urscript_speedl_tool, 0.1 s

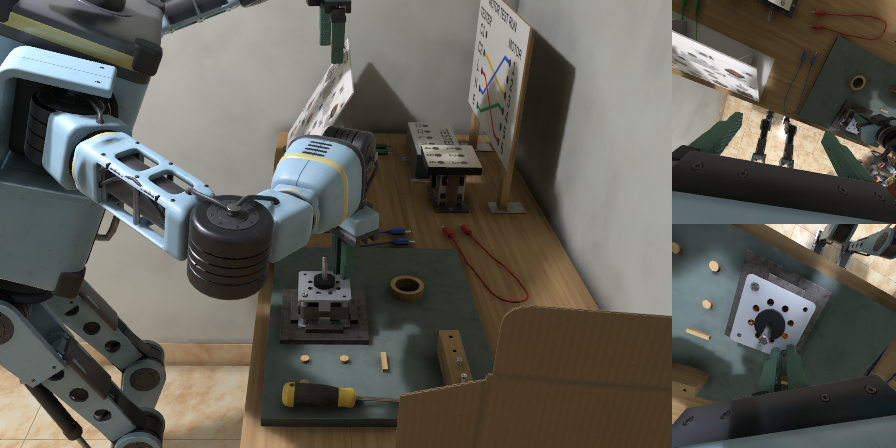R 30 638 1007, 0 100 1, -62 -1 78, 8. L 1 358 1318, 0 100 0, 19 0 -98, 110. Base. Camera 734, 1 48 88, 100 -3 0

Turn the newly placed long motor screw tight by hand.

speedl(in_tool([0.000, 0.000, 0.000, 0.00, 0.00, 0.12]), a=5) # right
rq_move(255) # right
speedl(in_tool([0.000, 0.000, 0.000, 0.00, 0.00, 0.00]), a=5) # left
rq_move(0) # left
set_base([0.000, 0.000, 0.00])
